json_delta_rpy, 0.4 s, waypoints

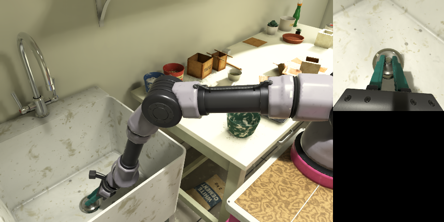R 854 301 26, 49 45 -75, 67 -74 0, 19. Camera 153 536 966, 59 -55 -59, -68 -73 0

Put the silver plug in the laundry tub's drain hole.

{"arm": {"position": {"x": -0.4, "y": -0.2, "z": -2.5}, "rotation": {"roll": -0.1, "pitch": 0.1, "yaw": 0.0}, "grip": 0.55}}
